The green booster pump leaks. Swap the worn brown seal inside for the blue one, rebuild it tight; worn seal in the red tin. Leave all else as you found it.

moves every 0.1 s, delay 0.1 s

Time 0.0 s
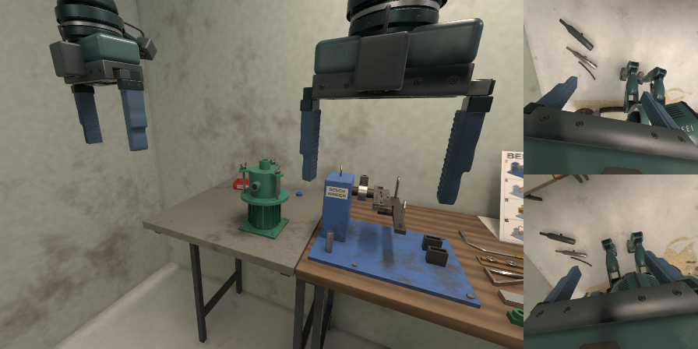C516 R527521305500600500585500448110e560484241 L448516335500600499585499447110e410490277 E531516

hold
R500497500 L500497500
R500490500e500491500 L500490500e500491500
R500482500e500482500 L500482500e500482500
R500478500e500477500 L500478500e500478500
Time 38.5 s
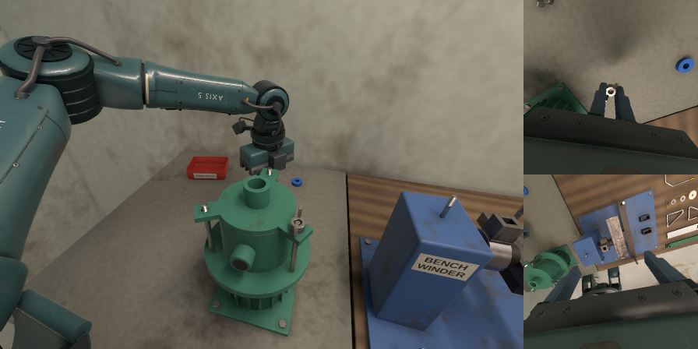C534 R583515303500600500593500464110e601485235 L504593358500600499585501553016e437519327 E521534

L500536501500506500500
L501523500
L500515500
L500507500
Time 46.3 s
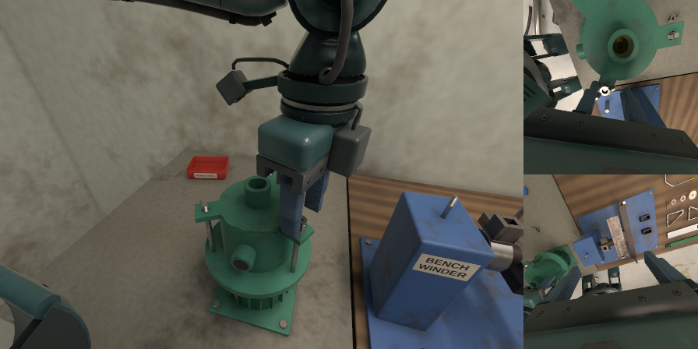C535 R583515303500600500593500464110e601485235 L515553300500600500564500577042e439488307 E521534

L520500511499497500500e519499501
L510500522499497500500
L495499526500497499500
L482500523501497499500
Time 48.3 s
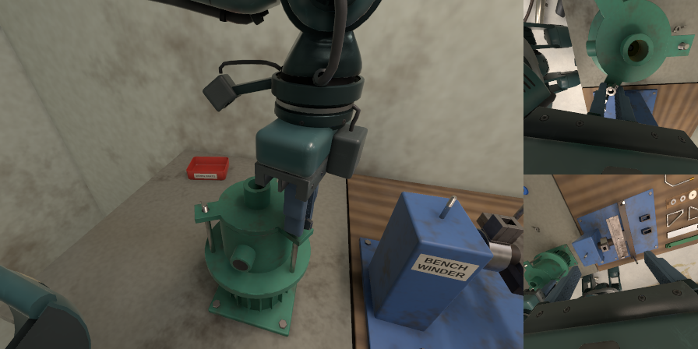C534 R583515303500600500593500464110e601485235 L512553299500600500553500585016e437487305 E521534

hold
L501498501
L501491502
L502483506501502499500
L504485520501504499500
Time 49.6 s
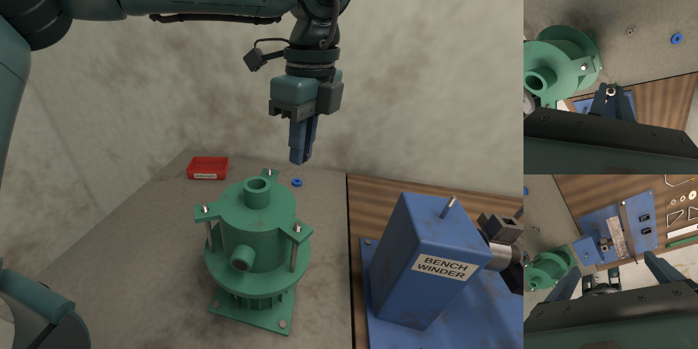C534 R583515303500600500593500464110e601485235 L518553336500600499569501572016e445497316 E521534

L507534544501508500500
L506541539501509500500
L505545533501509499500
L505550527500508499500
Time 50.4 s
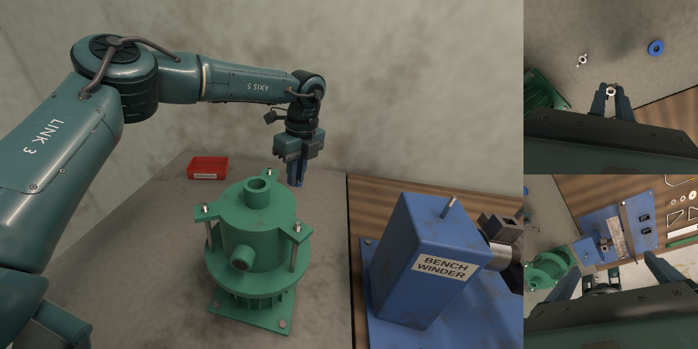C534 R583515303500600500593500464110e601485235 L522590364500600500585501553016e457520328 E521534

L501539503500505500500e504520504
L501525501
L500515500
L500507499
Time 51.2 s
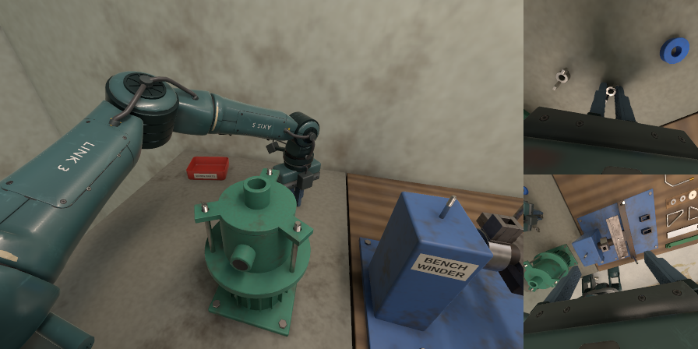C534 R583515303500600500593500464110e601485235 L522607366500600500588500547016e459530331 E521534

L500501500
hold
L499498500
L500488500
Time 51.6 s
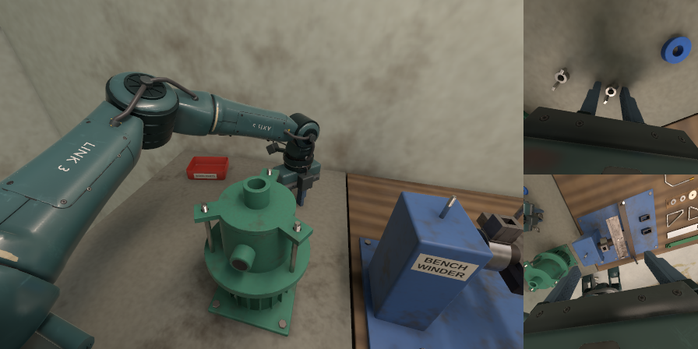C534 R583515303500600500593500464110e601485235 L522608365500600500588500547033e459530331 E521534

L500475500500500499504
L500461499500502499500
L499453497500504500505
L498449494500506501500
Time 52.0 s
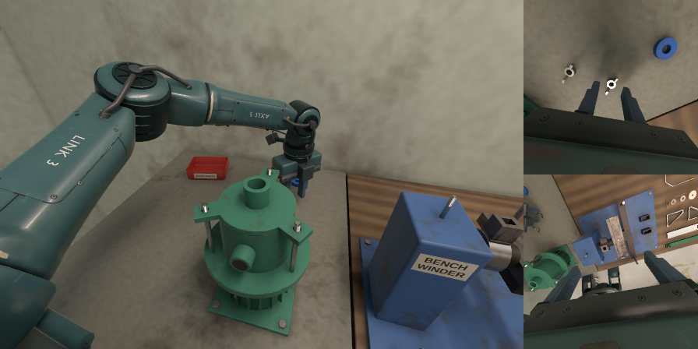C534 R583515303500600500593500464110e601485235 L522599365500600500589500546038e457525330 E521534

L496450490500506500504e491473491
L494451485500506500500
L492452481500506500505
L490456476499507500500
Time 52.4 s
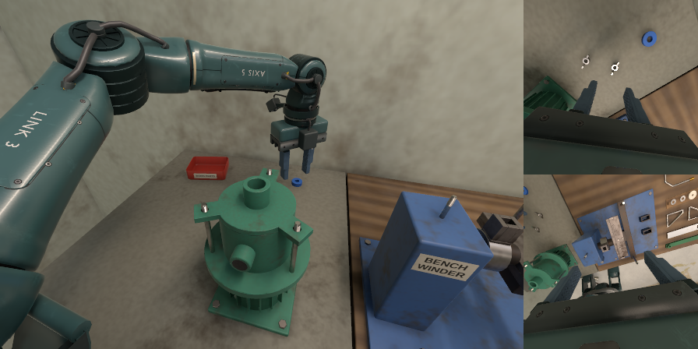C534 R583515303500600500593500464110e601485235 L520577361500600501592500538047e453514326 E521534

L488459472499507500500
L487462467500506501500
L485466464500506501500e479479486
L484471461499506500500e477481485
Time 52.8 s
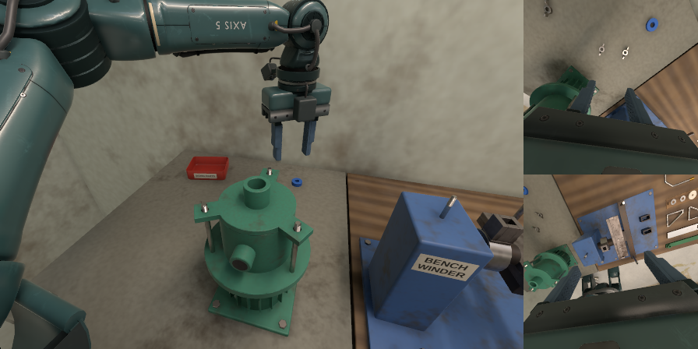C534 R583515303500600500593500464110e601485235 L516559350500600500596500529052e445505322 E521534

L483474459499506500500
L482478457500506500500
L481481455500506500500
L481485454499506500500e478491486
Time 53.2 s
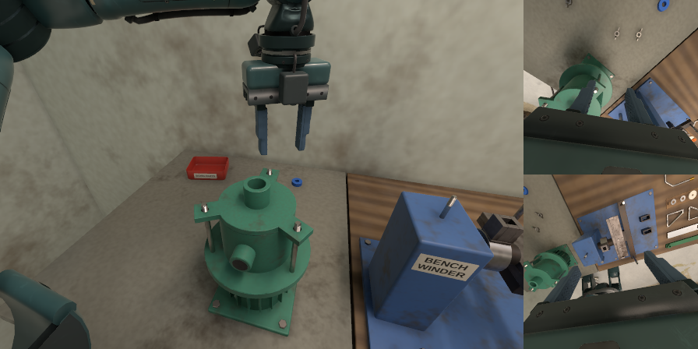C534 R583515303500600500593500464110e601485235 L508547332500600501598500520052e435499316 E521534

L482489456499506501500e480492486
L486497465499505501500e485496490
L491504476499503500500
L496505489
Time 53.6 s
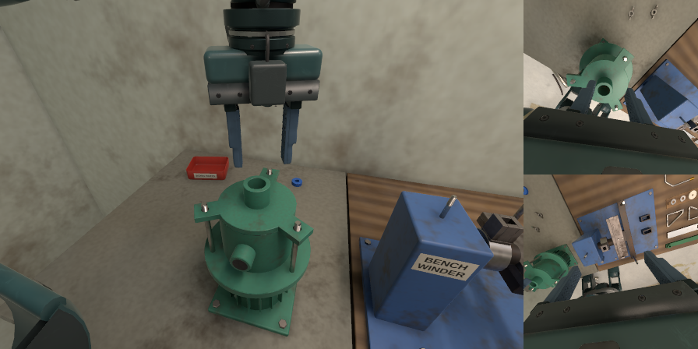C534 R583515303500600500593500464110e601485235 L501542315500600501599500512052e426495310 E521534

L499502497
hold
L500500500
L500503500
L500518500
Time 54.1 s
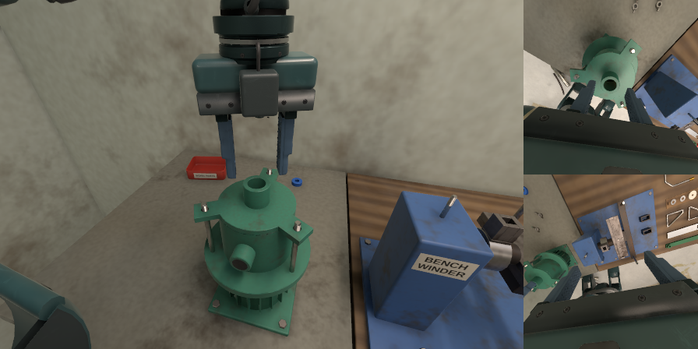C534 R583515303500600500593500464110e601485235 L500543312500600500599500511052e424496310 E521534

L500531500
L500526500
L500513500
hold
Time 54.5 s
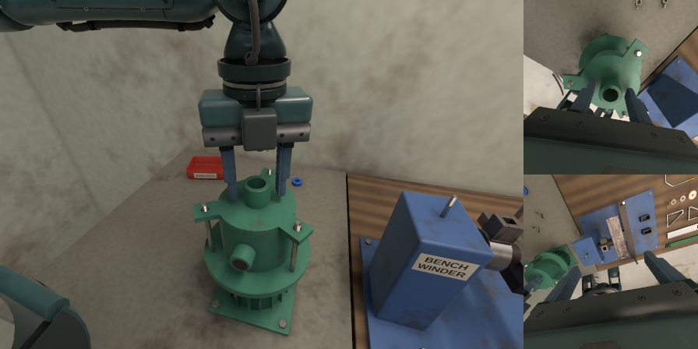C535 R583515303500600500593500464110e601485234 L500553312500600500599500511052e424499312 E521534

L500501500
L500500500500501500460
L500500500500501500460
L500500500500500500460
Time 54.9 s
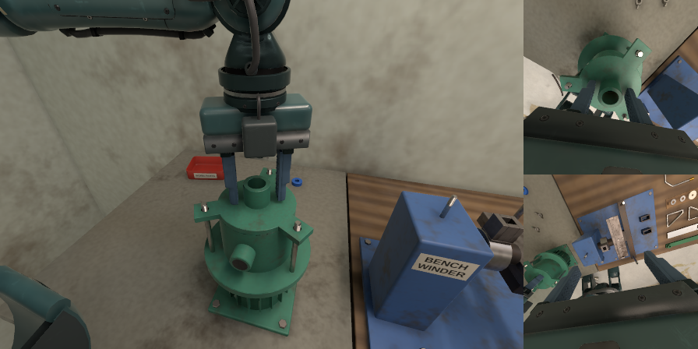C534 R583515303500600500593500464110e601485235 L500554311500600500599500510047e424499313 E521534

L500500500500500500461e501496498
hold
hold
L501498500
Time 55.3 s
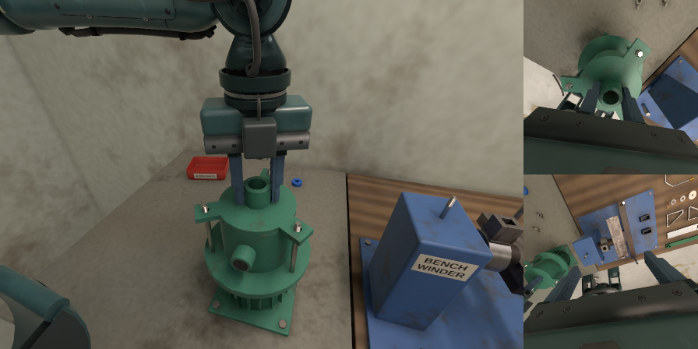C534 R583515303500600500593500464110e601485235 L500554312500600500599500510035e424499312 E521534

L501487500
L500472500
L500455500
L499444500e504484487
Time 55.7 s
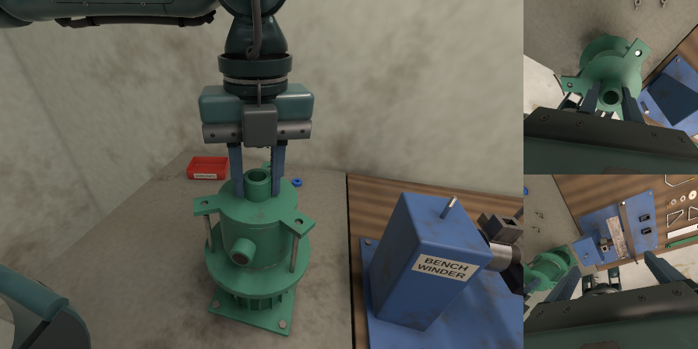C535 R583515302500600500593500464110e601485234 L500549311500600499600500510035e424498311 E521534

L495442501e502484485
L487448504e497489487
L472465510e484500491
L459482516e471510494
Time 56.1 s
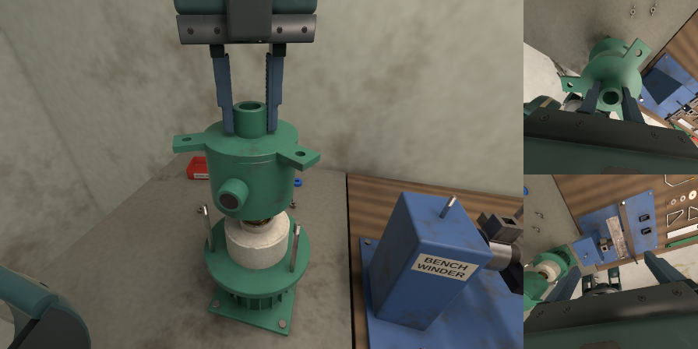C534 R583515303500600500593500464110e601485235 L497526312500600499600500510035e425492306 E521534

L451498519e463519496
L449508519e461525497
L452519518e461530497
L456528516e464533496
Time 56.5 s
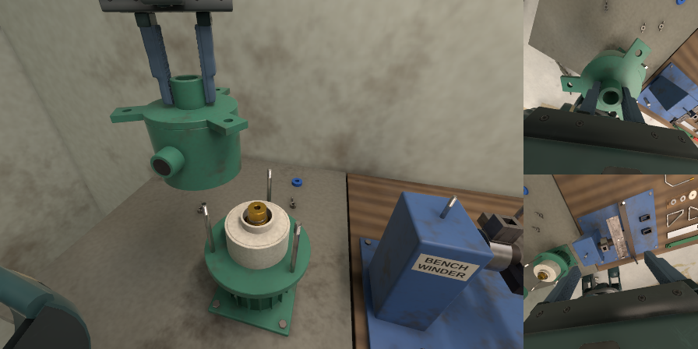C535 R583515302500600500593500464110e601485234 L478524320500600500599500510035e410499304 E521534

L462536514e467535495
L468541512e471535494
L475546510e475534494
L480550507e478533493
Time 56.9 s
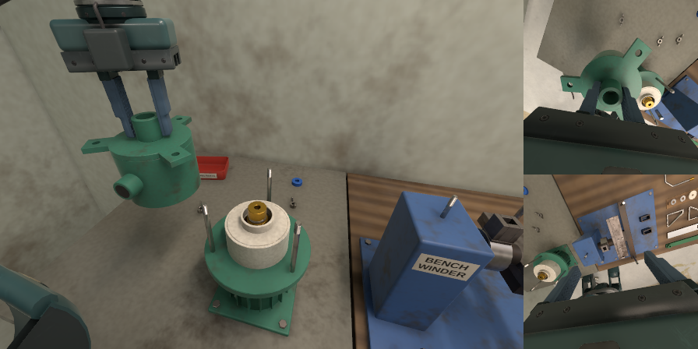C535 R583515303500600500593500464110e601485234 L461539326500600500599500510035e396514302 E521534

L485552505e482530493
L489552504e485528493
L493552503e488526494
L496551501e490522494
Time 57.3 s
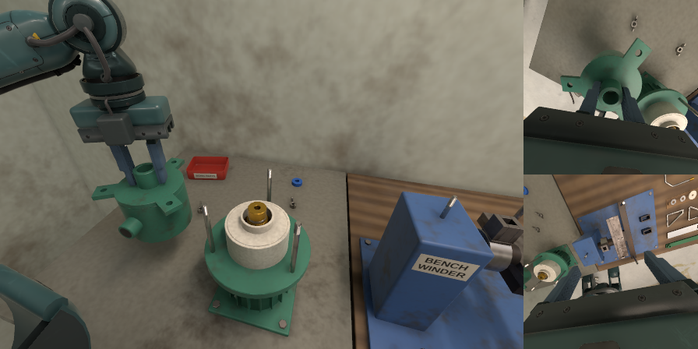C535 R583515303500600500593500464110e601485234 L454562329500600500599500510035e388528299 E521534

L498544500e494515496
L499536500e496510497
L500522500
L500512500
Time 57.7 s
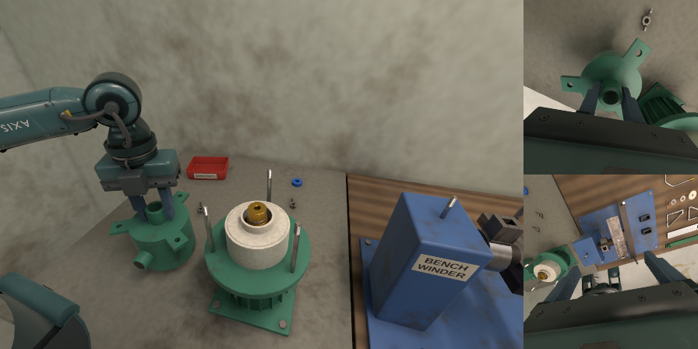C535 R583515303500600500593500464110e601485234 L452582329500600500600500510035e385535297 E521534

L500504500
hold
hold
L500504499500500499518
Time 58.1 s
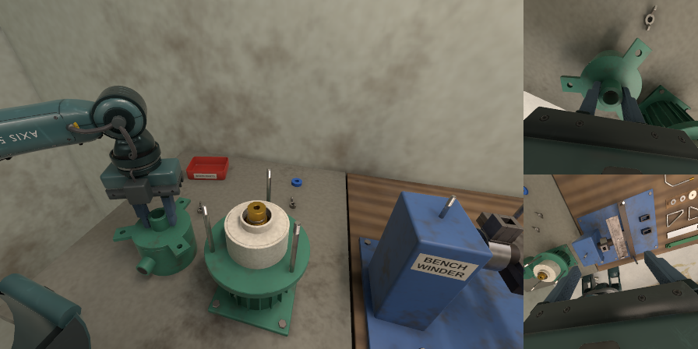C534 R583515303500600500593500464110e601485235 L452585330499600500600501510035e385536297 E521534

hold
hold
hold
L499498500
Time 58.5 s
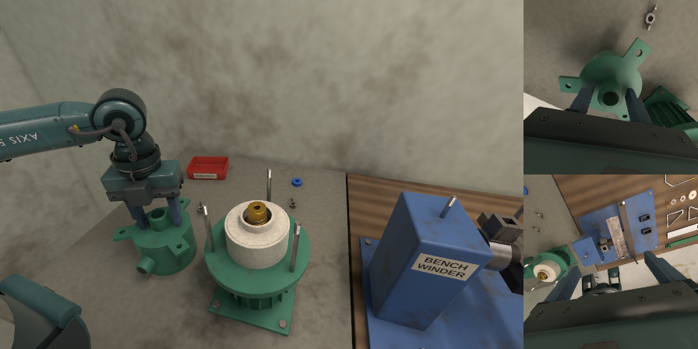C534 R583515303500600500593500464110e601485235 L453586330500600500600500510053e385536297 E521534

L499487500
L500474500
L504468498
L510469496500500500505
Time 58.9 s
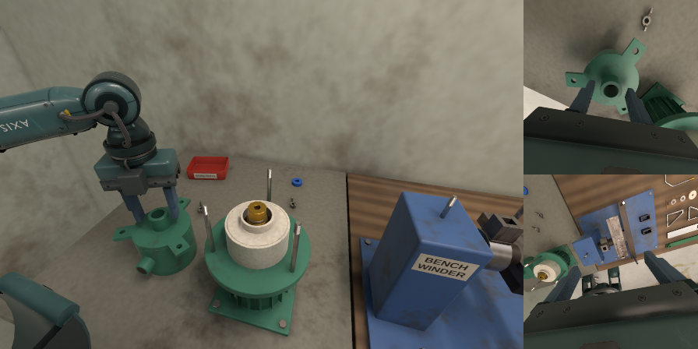C534 R583515303500600500593500464110e601485235 L453579329500600500599500510053e385535297 E521534

L521467492
L532465488500500501509e522466517
L539465486e528461518
L542466484500500500512e532461516
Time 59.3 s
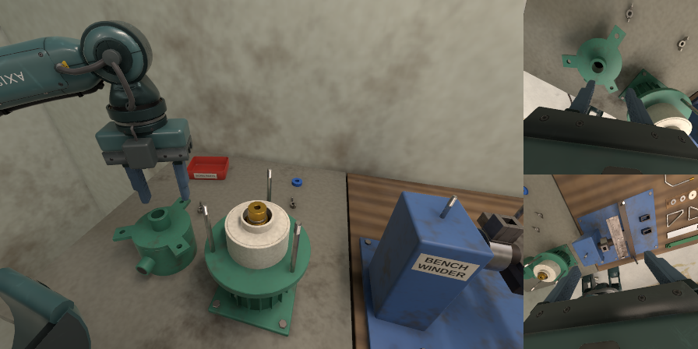C534 R583515303500600500593500464110e601485235 L463564325500600500600500510053e391525302 E521534

L542467484e534464514
L543468484e537464511
L545472483e540466509
L547478482e542470508
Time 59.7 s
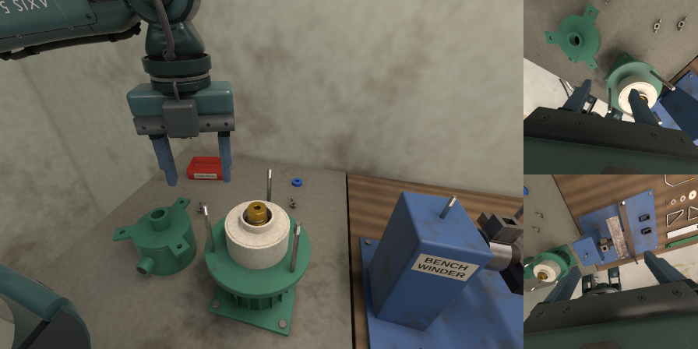C534 R583515303500600500593500464110e601485235 L482550319500600500600500510065e405509308 E521534

L542494484e538479507
L535510487e531488508
L522522493e519498508
L511526497
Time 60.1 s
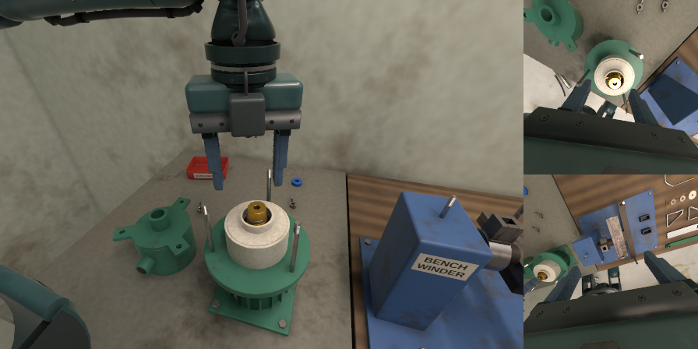C534 R583515303500600500593500464110e601485235 L498550312499600500600500510065e422499311 E521534

L503518499
hold
hold
hold
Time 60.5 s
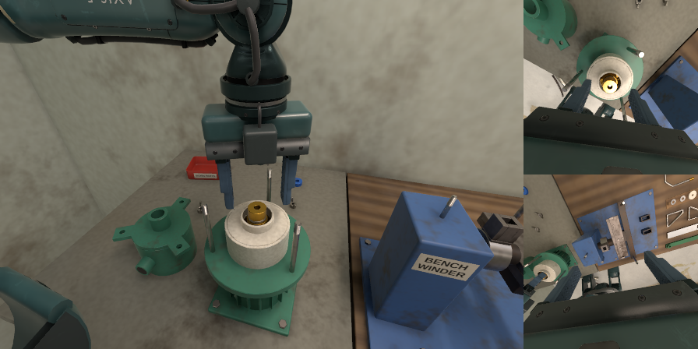C534 R583515303500600500593500464110e601485235 L500556312500600500600500510065e424500314 E521534

L500514500
L499525500
L499522501
L500510501
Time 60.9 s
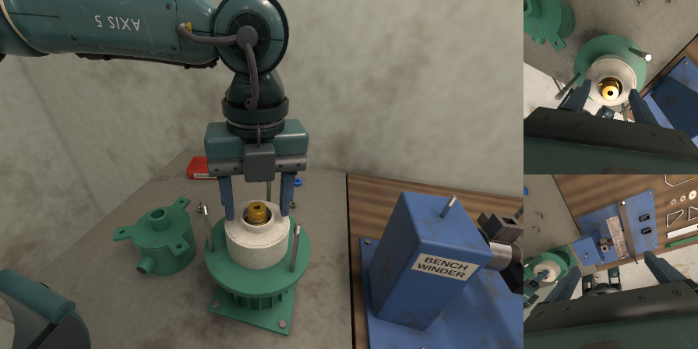C534 R583515303500600500593500464110e601485235 L500562311500600500600500510065e424502315 E521534

L500503500
hold
L500500500500500500460
L500500500500500500460
L500500500500500500460
